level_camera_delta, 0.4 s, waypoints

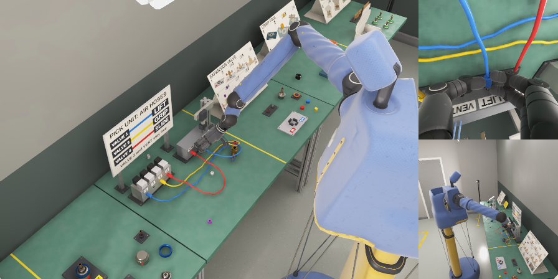R -35 1655 1572, -50 86 9, -63 -29 -73, 6, tips 0 -16 159, 15 12 160, -15 14 160. Camera 1699, 0 71 70, 100 0 0

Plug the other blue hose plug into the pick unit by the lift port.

R497497502500500500494t500518487i500486492m500483491
